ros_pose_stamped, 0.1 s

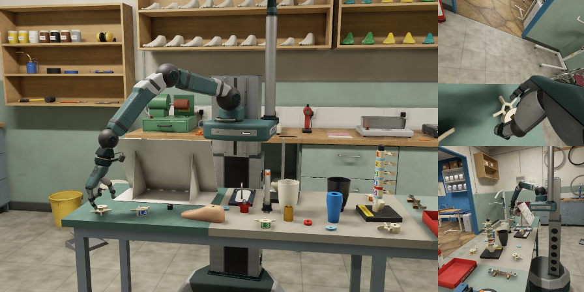R 583 -352 56, -27 20 -94, 76 -55 -34, 41, tips 14 8 124, 15 85 126, 6 43 74. Base. Camera 1914 498 546, -94 -28 -18, -28 96 0
pose: {position: {x: 0.5835, y: -0.3518, z: 0.0563}, orientation: {x: -0.878, y: -0.447, z: 0.076, w: 0.153}}
gripper: {position: 0.0408}
thumb: {thumb_x: 0.0145, thumb_y: 0.0082, thumb_z: 0.1244}
index: {index_x: 0.0148, index_y: 0.0849, index_z: 0.1256}
middle: {middle_x: 0.0064, middle_y: 0.0433, middle_z: 0.0739}
base: {forward: 0.0000, left: 0.0000, turn_left: 0.000}

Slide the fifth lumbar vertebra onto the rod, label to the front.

pose: {position: {x: 0.5630, y: -0.3786, z: 0.0592}, orientation: {x: -0.911, y: -0.401, z: 0.021, w: 0.093}}
gripper: {position: 0.0409}
index: {index_x: 0.0148, index_y: 0.0851, index_z: 0.1256}
middle: {middle_x: 0.0064, middle_y: 0.0434, middle_z: 0.0737}
